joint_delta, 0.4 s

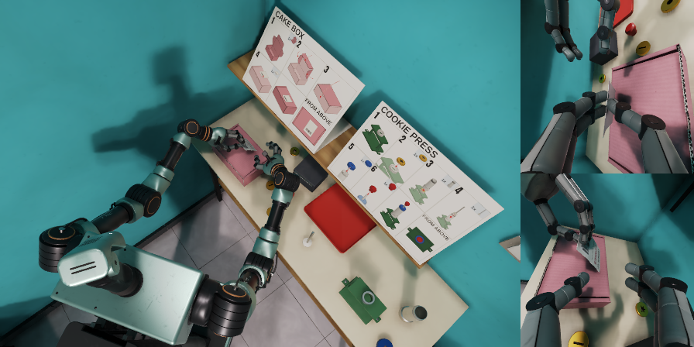R joints 25 5 87 42 -68 23, 689 -135 1005, 63 56 -53, 77 -53 35, 50, tips 0 -34 146, 12 33 147, -12 33 147. L joints 45 -10 52 43 -72 -45, 705 -30 987, 31 -76 -56, -55 34 -76, 0, tips 0 7 144, 12 -6 146, -12 -6 146. Torso joints 764. Base. Camera 45 -314 2238, 40 12 -91, 32 -95 2

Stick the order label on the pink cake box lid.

R500500500500500500499t500500500i500500500m500500500 L457515510518527477500t500494498i500505498m500506497 B500500500
